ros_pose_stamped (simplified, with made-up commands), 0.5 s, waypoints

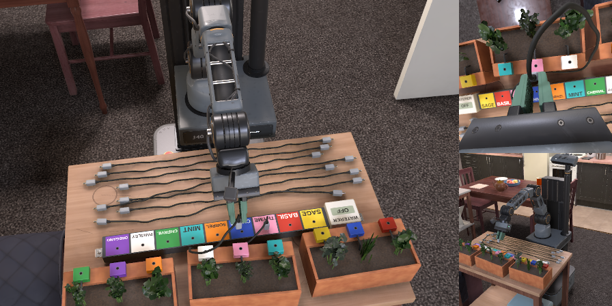R 639 14 949, 54 2 -84, 3 -100 -1, 12. Base. Camera 1196 -68 1886, -61 7 -79, 11 99 0
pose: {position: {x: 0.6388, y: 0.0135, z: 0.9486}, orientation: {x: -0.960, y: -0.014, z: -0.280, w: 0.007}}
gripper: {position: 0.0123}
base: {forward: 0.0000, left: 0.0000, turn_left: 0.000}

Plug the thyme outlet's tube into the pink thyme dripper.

pose: {position: {x: 0.6523, y: 0.0154, z: 0.9259}, orientation: {x: -0.959, y: -0.011, z: -0.282, w: 0.006}}
gripper: {position: 0.0002}
